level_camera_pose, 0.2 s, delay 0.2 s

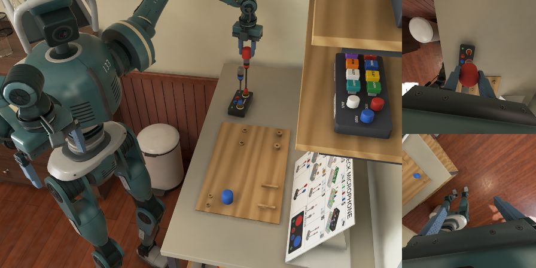R -339 619 567, 0 100 0, -60 0 -80, 110. L 136 896 1396, 0 100 0, 90 0 -44, 39. Base. Camera 1152, -4 69 72, 100 6 0
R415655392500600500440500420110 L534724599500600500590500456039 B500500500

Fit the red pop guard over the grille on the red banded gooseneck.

L534725599500600500597500477029
